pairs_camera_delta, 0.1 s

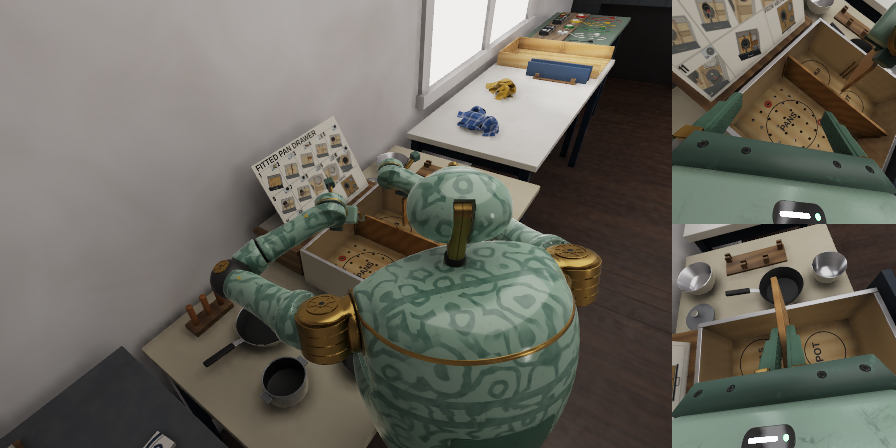R 273 -119 1392, 54 14 83, 78 30 -55, 9. L 19 -19 1229, 16 7 98, 99 3 -16, 110. Base. Camera 1768, -8 -77 -63

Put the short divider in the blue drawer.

R: position x=+1 y=+4 z=+8 rotation rx=-1.2 ry=+1.2 rz=-1.3 grip=-9 | L: position x=+0 y=+0 z=+0 | base forward=+0 left=+0 turn_left=+0.0
